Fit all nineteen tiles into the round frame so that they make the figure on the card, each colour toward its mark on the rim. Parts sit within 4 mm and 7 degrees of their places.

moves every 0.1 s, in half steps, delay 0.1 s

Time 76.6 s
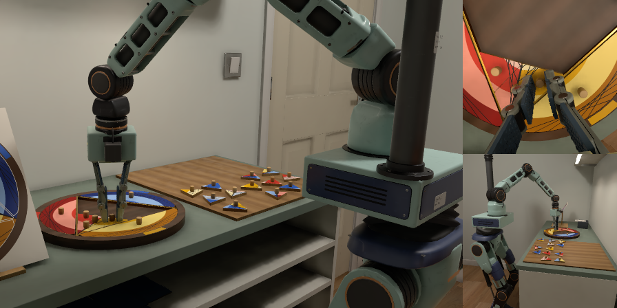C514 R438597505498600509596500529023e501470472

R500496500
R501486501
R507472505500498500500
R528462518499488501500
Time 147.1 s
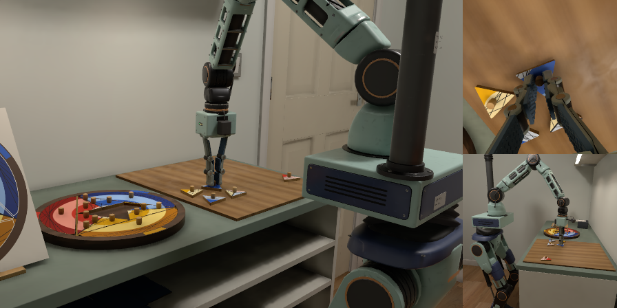C514 R490598583500600500582500557011e515461530

hold
R500500500500500500496
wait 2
R500488500
R497472497
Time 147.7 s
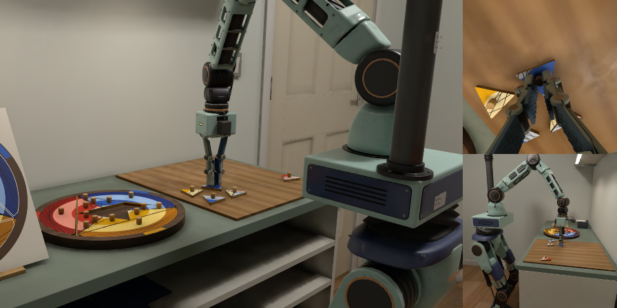C514 R490598583500600500582500557010e515461530

R485456484500492500500
R470450465500482500500
R452460444500468500500
R438476429500454500500
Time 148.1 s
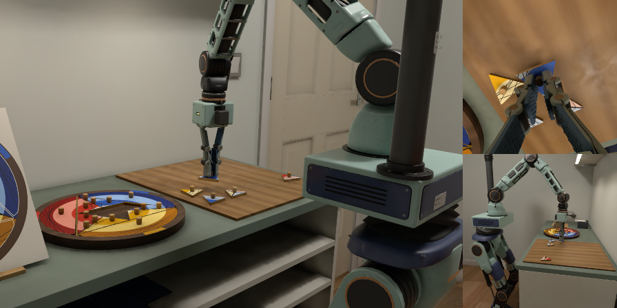C514 R485588578500600501577500564010e517455523

R433490423499448499500
R430498420499448499500e482502462
R431500422500448500500
R430500420500448500500
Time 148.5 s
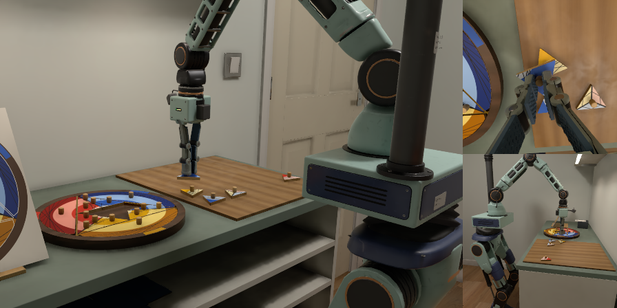C514 R470586561501600500546500589010e514455515

R430500420500448500500
R431502422499448501500
R433506423499450501500
R437512428500452503500
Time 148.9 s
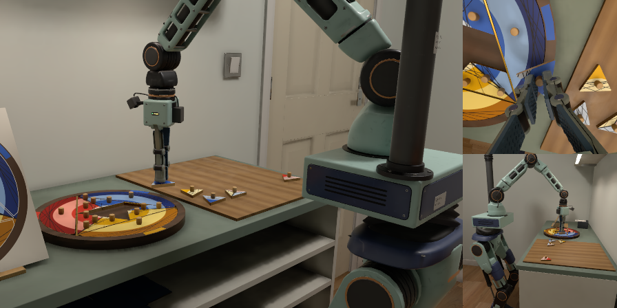C514 R457586546501600500513500599010e511457510

R449520441501462501500
R465528459500476500500
R478528476499488501500
R492522491
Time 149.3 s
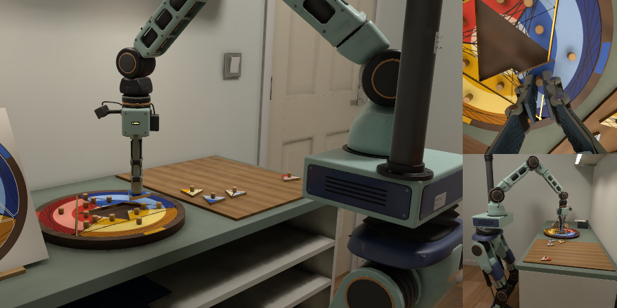C514 R445592532501600500483500598010e504463507

R499510499
hold
hold
R501502499
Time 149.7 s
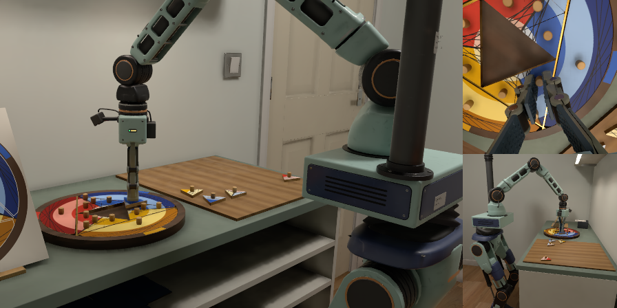C514 R444594532500600500482500598010e504463507

R503506500
R500512500
R500512500
R501510501
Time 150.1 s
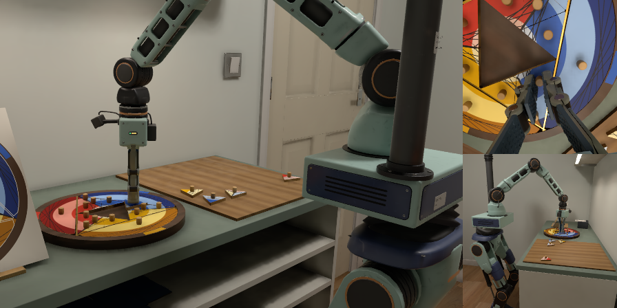C514 R444595531500600500482500598010e503464507

R504506502
R504504502
R501502501
R500502500
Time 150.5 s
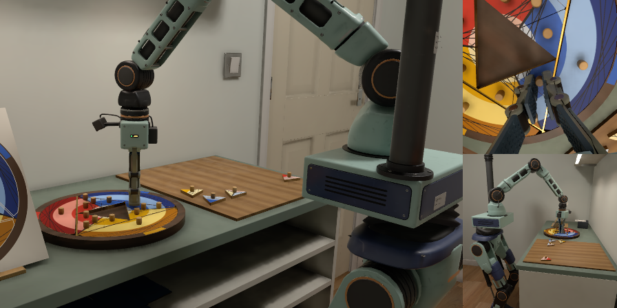C514 R445597532500600500482500598010e503465508

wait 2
R500502500499500499514
hold
R500502500500500500500
hold
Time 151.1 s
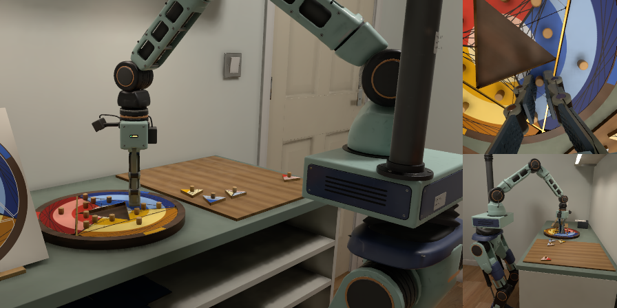C514 R445597532501600500482500598018e503465508

hold
hold
R501492501
R501478501
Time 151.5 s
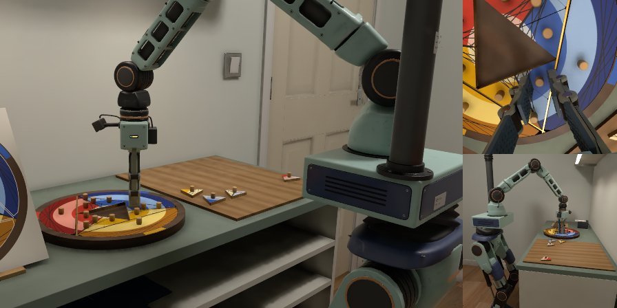C514 R445597532500600500482500598024e503465508

R515466513500506500500
R538458533500516500500e531464499
R562462549500526500500
R575478561500534500500
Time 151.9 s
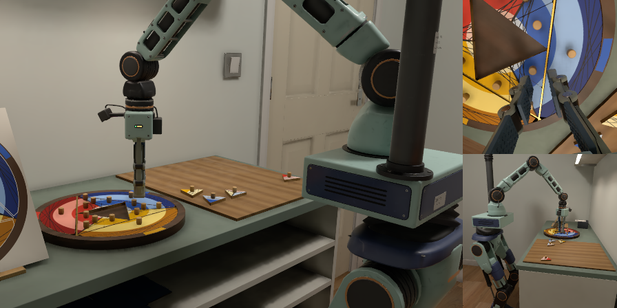C514 R449590535500600500488500599024e507460508

R583492570499538499500
R586498570499538499500
R587500572500540497500
R586500573501540499500
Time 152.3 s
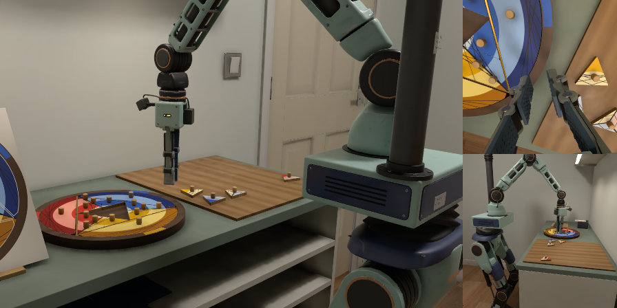C514 R467587549500600500516500599024e515453513

R585502572500540500500
R586500570500540500500
R587500572500540500500
R587500572501540499500
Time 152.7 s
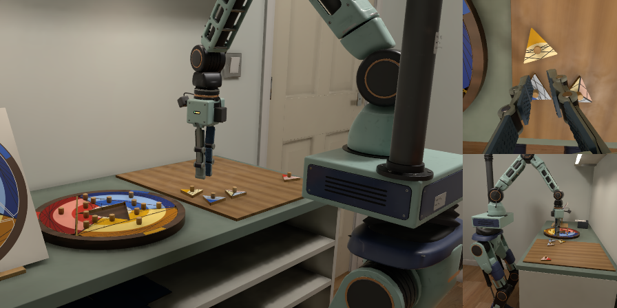C514 R489587567500600500549500587024e524450522

R585500572500540497500e516502529
R586500570499540499500e516504532
R585500572500540500500
R587500572501540499500
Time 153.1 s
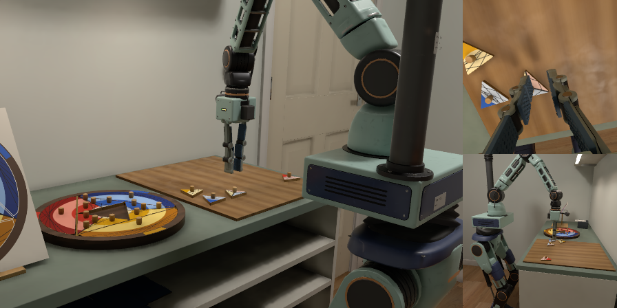C514 R508587583500600499573500568024e528450530

R586500570501540499500
R586500570500540500500
R586500573500540500500
R585502569500538500500
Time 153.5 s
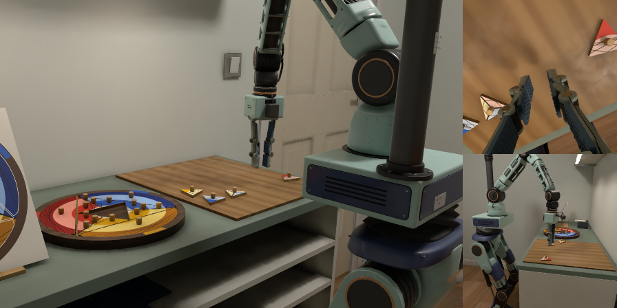C514 R525587596500600500589500546024e532452537

R575504561501534499500
R566506554501530499500
R545510540501520499500
R526514522501510499500
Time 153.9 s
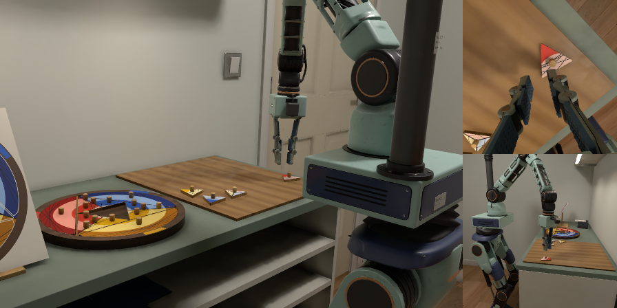C514 R542588610500600499598500521024e537457547

R511512509
hold
hold
hold
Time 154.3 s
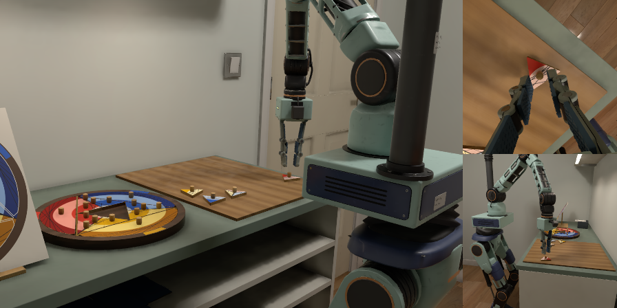C514 R545590613500600500599500516024e537459550

hold
R500510497
R500520497e493510507
R500530497e492516512
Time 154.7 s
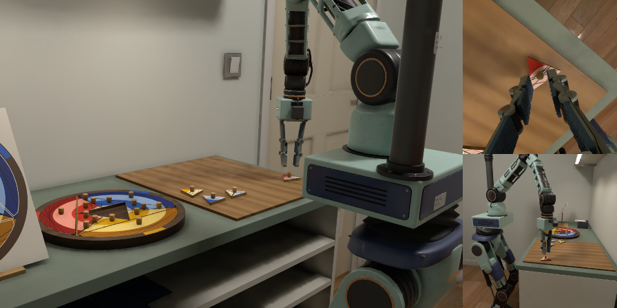C514 R545592612500600500599500516024e537460550

R500534497e497516514
R501526499e498514513
R500516500e500508508
Re501504504
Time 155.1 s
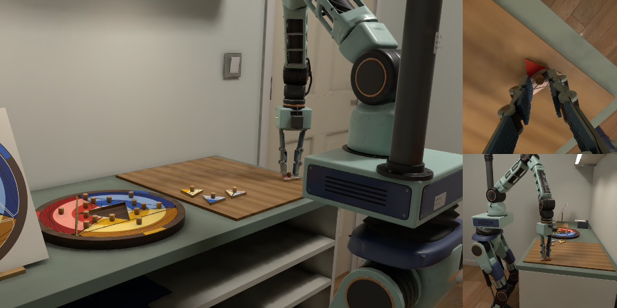C514 R545597612500600500599500516024e536462553

R500502500
hold
R500500500500500500482
R500500500
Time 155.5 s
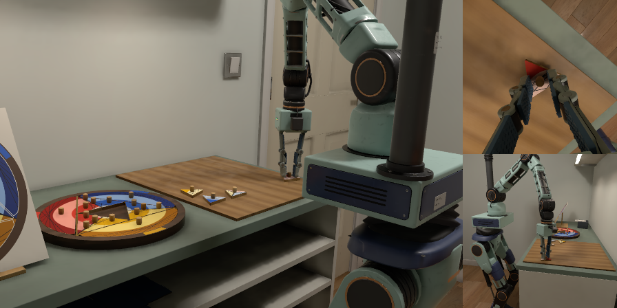C514 R545598612500600500599500516024e536463553

hold
hold
hold
hold
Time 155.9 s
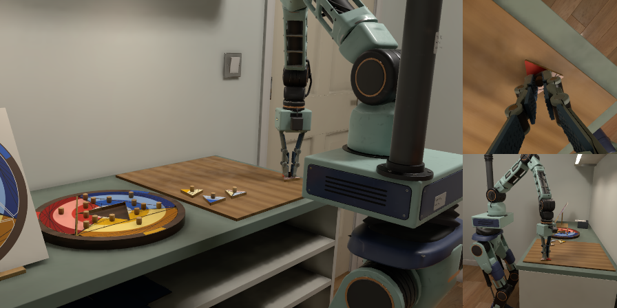C514 R545598612500600500599500516010e536463553

hold
hold
R500484500
R496468496
R477454481500494500500
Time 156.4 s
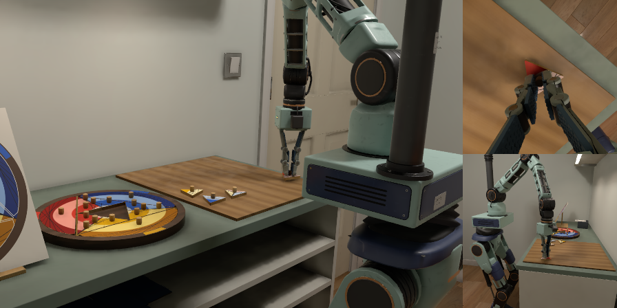C514 R545596612500600500599500516010e536462552

R455448465500488500500
R436462448500480500500
R421480434500474500500
R414494430499472499500e471482448
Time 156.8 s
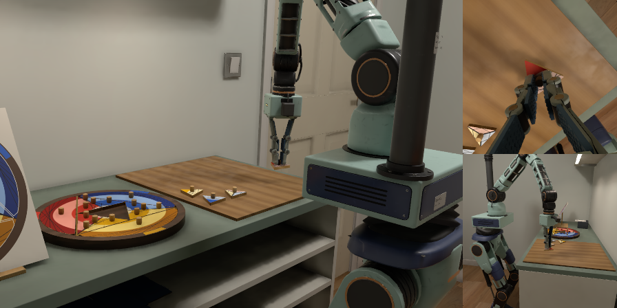C514 R534587603500600501596500528010e535454543

R410498428497470500500e468488450
R410500428499472501500
R410500428499472501500
R411500430500472500500
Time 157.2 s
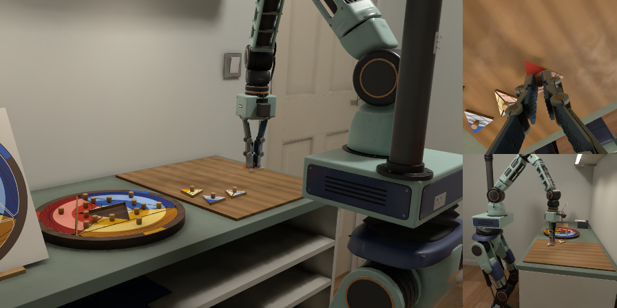C514 R511586586500600500586500551010e527450529

R414500430500470500500
R413500428499472501500
R411500430499472501500
R410500428500470500500
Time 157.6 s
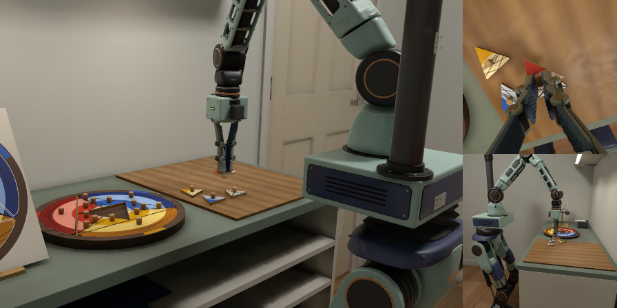C514 R494586572500600500575500566010e523450522

R413500428500470500500
R413500428499472501500
R411500430499472501500e468514462
R411500430500472500500e466518460
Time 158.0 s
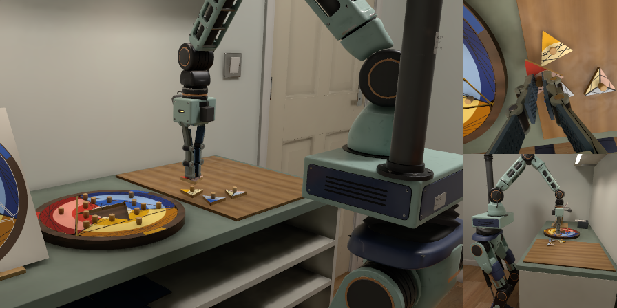C514 R475586556500600500558500581010e518452514

R413500428500472500500
R413500428499472501500
R413500428500472503500
R411500430500470503500
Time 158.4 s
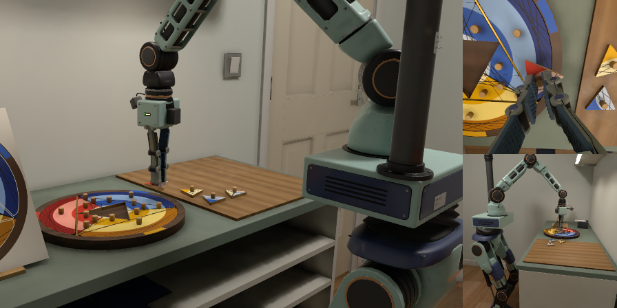C514 R455586541501600500539500592010e510456506

R413500428500470500500
R414504430500472500500
R417510433500474503500
R432520446500478503500
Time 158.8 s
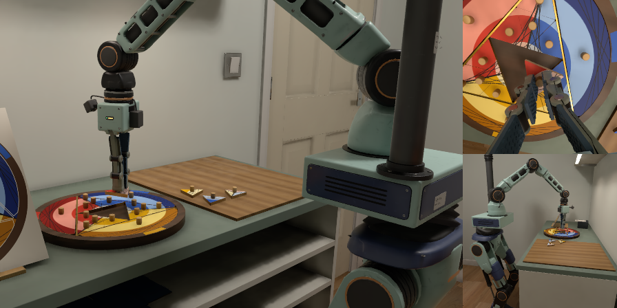C514 R435587525501600501518499598010e503464500

R448528458499484501500
R470528476499492501500
R488524490e489518491
R499512499
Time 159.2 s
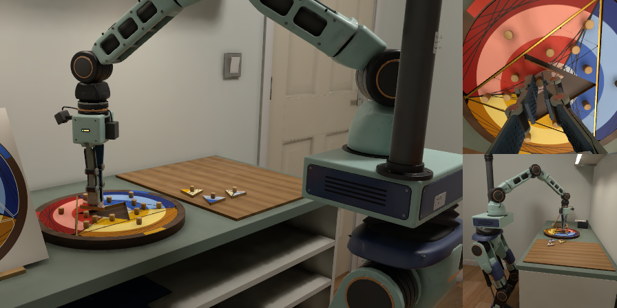C514 R426593518501600500508500600010e496473497

R500504500
hold
hold
R500502503
R500506506501500499500
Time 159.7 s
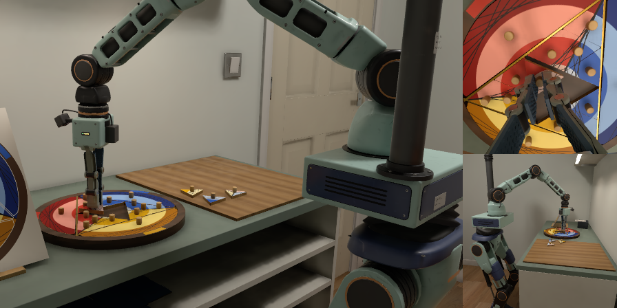C514 R425594518500600500508500600010e496474497

R498512504
R500514500
R499510499
R496506498
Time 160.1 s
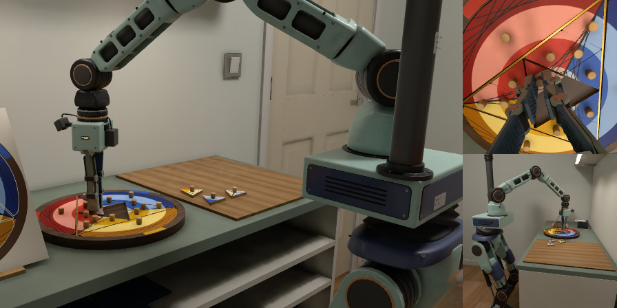C514 R425596518501600501508499600010e495476497

R496504498
R499504501
R500502500
hold
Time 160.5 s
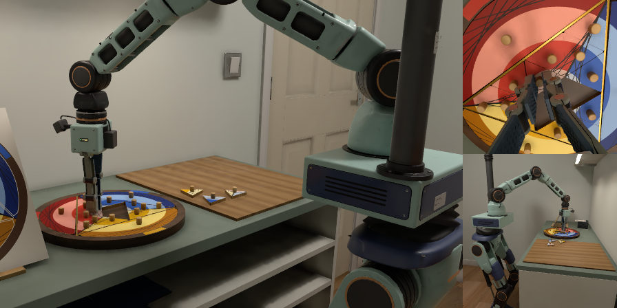C514 R425597518500600501508499600010e494477497

hold
R500500500500500500513
hold
hold
hold
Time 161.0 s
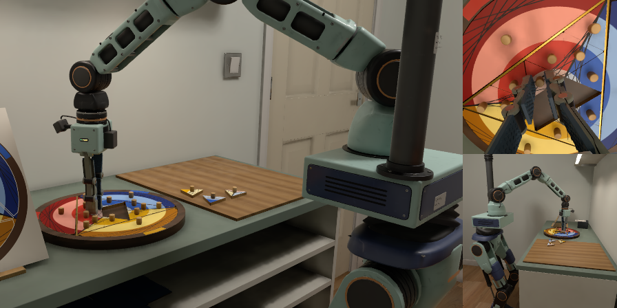C514 R425597518500600501508499600023e494477497

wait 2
R500494500
R501482501
R512468510500508500500
R528458528500520500500
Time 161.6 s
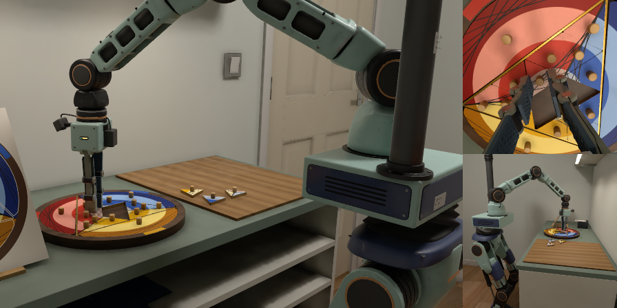C514 R425594518500600501509499600023e496474497

R548462546500536500500
R562474562500552500500
R572488570499562499500
R573496574499566499500
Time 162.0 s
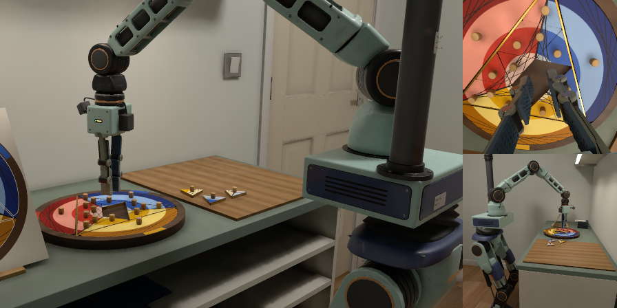C514 R437587529500600501540499592023e502464500

R573500574500564500500
R573500571500564500500
R573500571500564500500e514486515
R572502573499564499500
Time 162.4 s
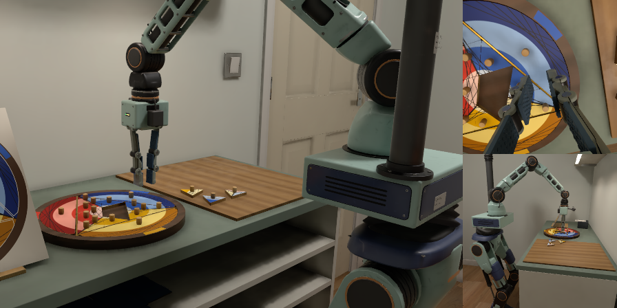C514 R453587546500600500579500561023e507459504

R572502573500562500500
R572502573500562500500
R564502561501556499500
R552508550500546497500
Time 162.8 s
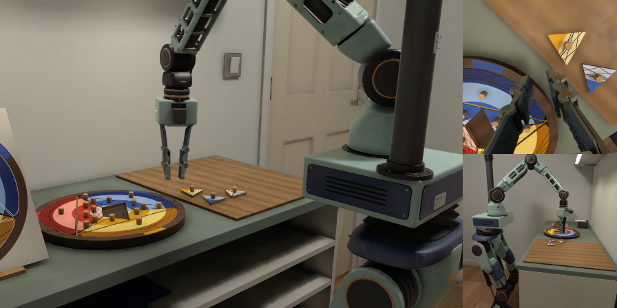C514 R467587559499600500597501523023e509458508

R535512536499530499500
R520514522500512500500
R508510509
hold
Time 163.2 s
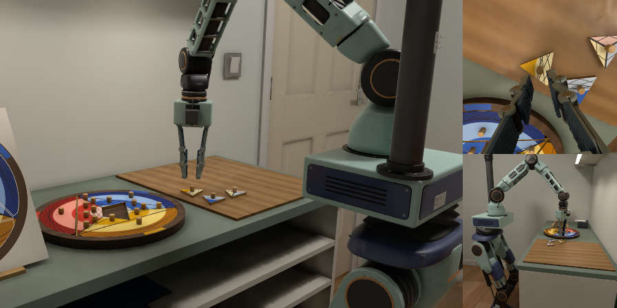C514 R476590568500600500600500498023e509459513

hold
hold
R500510503
R500522503
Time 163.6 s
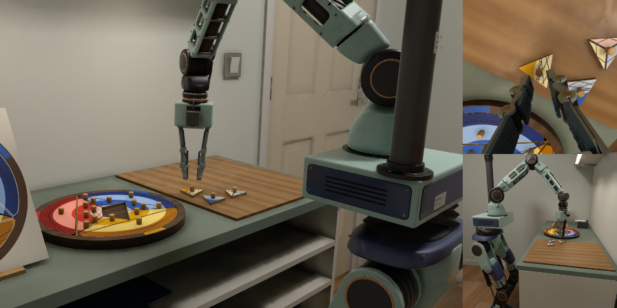C514 R476590568500600500600500499023e509459513

R500530503
R500532503
R499524501
R499516499
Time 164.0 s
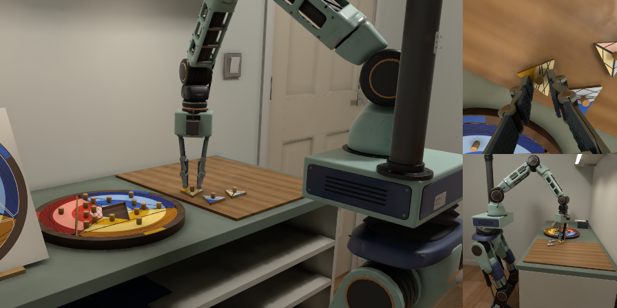C514 R476597568500600500600500499023e506463516

R500508500
hold
hold
R500498500500500500483
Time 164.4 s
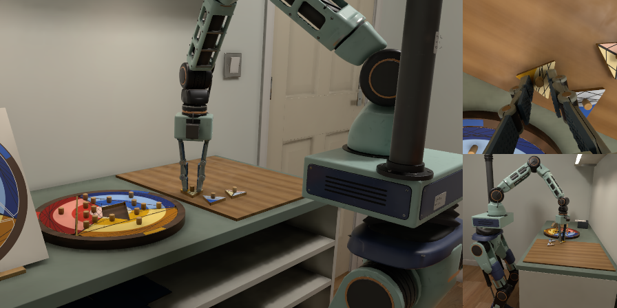C514 R476598568500600500600500499023e506464516

hold
hold
hold
hold
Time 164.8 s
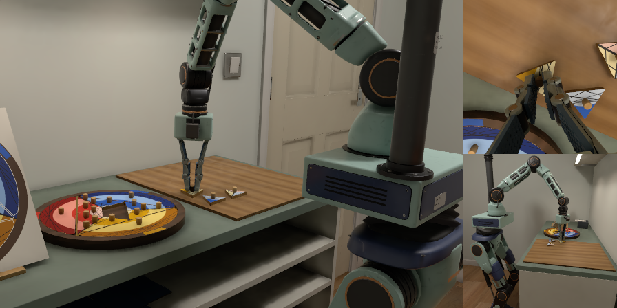C514 R476598568500600500600500499011e506463516

hold
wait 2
R500486500
R499470496500498500500
R489458483500482500500
